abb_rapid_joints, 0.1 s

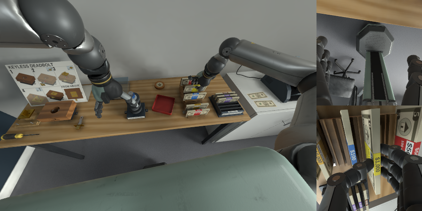R joints 87 62 -88 103 -76 -15 133, 583 -362 166, 32 -3 -95, 95 -6 32, 6, tips 0 -1 141, 23 23 149, 0 23 150, -23 23 150. L joints 125 31 -100 127 -79 28 -84, 397 107 312, 0 0 -100, 0 -100 0, 126, tips 0 76 145, 23 -74 147, 0 -74 147, -23 -74 147. Torso joints 760. Base. Camera 127 -15 676, 57 -10 -82, -18 -98 0
T_ROB_R: MoveAbsJ [86.7,62.2,-87.5,103.2,-76.4,-14.9,132.5], vmax, fine, tool0;
T_ROB_R: g_MoveTo 5.9;
T_ROB_R: Set_thumb [0.0,-0.7,141.5];
T_ROB_R: Set_index [23.0,22.8,149.4];
T_ROB_R: Set_middle [0.0,22.9,149.5];
T_ROB_R: Set_ring [-23.0,23.0,149.5];
T_ROB_L: MoveAbsJ [124.6,31.5,-99.8,127.1,-78.8,28.5,-84.0], vmax, fine, tool0;
T_ROB_L: g_MoveTo 126.1;
T_ROB_L: Set_thumb [0.0,75.8,144.9];
T_ROB_L: Set_index [23.0,-74.1,146.5];
T_ROB_L: Set_middle [0.0,-74.1,146.5];
T_ROB_L: Set_ring [-23.0,-74.1,146.5];
Set_torso [760.5];
Set_base [0.0,0.0,0.0];

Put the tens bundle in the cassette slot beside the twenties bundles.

T_ROB_R: MoveAbsJ [93.4,67.5,-91.7,105.3,-77.0,-11.0,130.1], vmax, fine, tool0;
T_ROB_R: g_MoveTo 0.0;
T_ROB_R: Set_thumb [0.0,2.9,139.8];
T_ROB_R: Set_index [23.0,18.5,148.1];
T_ROB_R: Set_middle [0.0,18.7,148.6];
T_ROB_R: Set_ring [-23.0,18.8,148.6];
T_ROB_L: MoveAbsJ [124.1,31.4,-99.9,127.4,-78.7,27.9,-83.7], vmax, fine, tool0;
Set_torso [764.5];
